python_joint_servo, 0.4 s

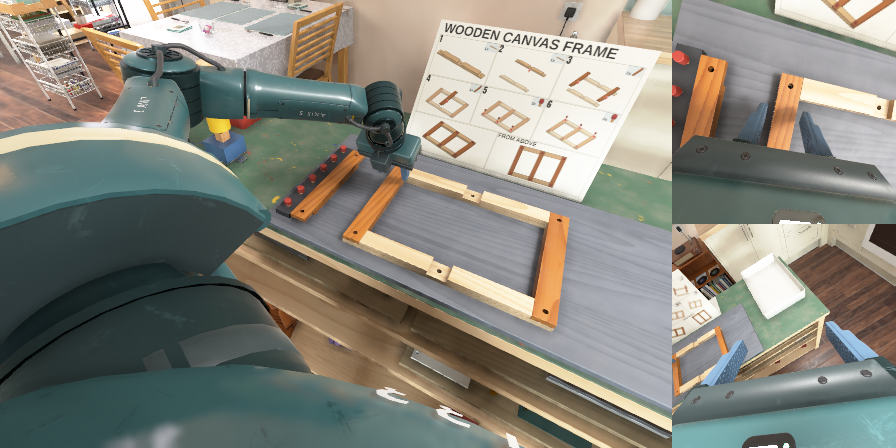R joints 22 102 28 125 -80 82 43, 376 -346 1287, 76 3 -65, -1 -100 -6, 110. L joints 79 70 -92 98 -120 61 57, 535 424 917, 45 16 -88, 35 -94 0, 46. Torso joints 407. Base. Head 51 46. Camera 81 62 1336, 44 54 -72, 77 -64 0
right.servo_j([0.391, 1.782, 0.481, 2.185, -1.398, 1.439, 0.751])
right.gripper.move(0.110)
left.servo_j([1.385, 1.220, -1.599, 1.710, -2.089, 1.070, 1.004])
left.gripper.move(0.046)
torso.move(0.407)
base.move(0.000, 0.000, 0.000)
head.move(0.882, 0.799)

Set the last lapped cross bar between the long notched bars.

right.servo_j([0.390, 1.783, 0.481, 2.185, -1.397, 1.438, 0.751])
left.servo_j([1.411, 1.392, -1.554, 1.744, -1.982, 1.066, 0.815])
left.gripper.move(0.041)
